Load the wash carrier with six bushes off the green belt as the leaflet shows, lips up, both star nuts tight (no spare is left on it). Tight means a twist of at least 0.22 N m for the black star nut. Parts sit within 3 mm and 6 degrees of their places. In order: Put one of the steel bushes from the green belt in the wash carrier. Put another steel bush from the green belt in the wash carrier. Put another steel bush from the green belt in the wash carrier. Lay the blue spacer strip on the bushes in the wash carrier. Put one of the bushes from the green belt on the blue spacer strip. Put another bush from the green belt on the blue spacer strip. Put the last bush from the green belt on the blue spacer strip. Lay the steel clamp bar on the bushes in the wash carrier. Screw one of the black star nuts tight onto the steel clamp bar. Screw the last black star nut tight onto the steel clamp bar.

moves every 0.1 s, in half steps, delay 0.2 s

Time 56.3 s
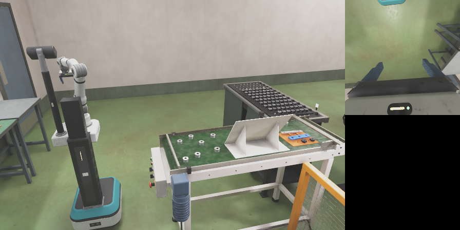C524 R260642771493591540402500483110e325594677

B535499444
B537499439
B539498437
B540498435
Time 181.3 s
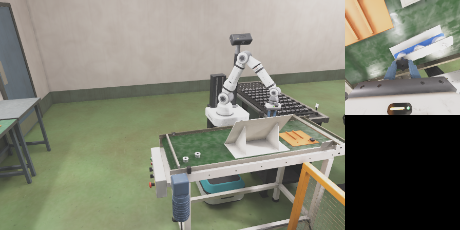C524 R702710687499600500401499514033e648589730

R498500501500606500500
R500500500501604502500
R500500500501604502500
R500500500500604500500
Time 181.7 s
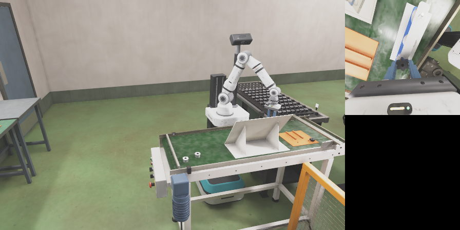C524 R702710687499600500440499580033e648589730

R500500500500604500500
R500500500500604500500
R500500500500604500500
R500500500500604500500
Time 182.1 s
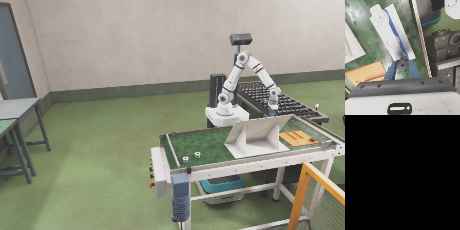C524 R702710687499600501515500599033e648589730

R500500500500606500500
R500500500500606500500
R500500500500604500500
R500500500500604500500
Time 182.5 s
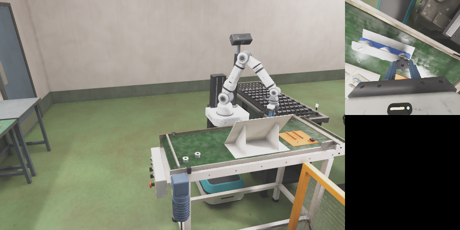C524 R702711687499600501581500559033e648589730

R500500500498604501500
R500500500498604501500
R500500500500604500500
R500500500500604500500
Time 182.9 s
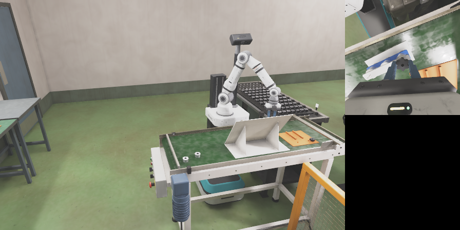C524 R702711687499600501599501484033e648589730

R500500500500604500500
R500500500500604500500
R500500500500604500500
R500500500500604500500
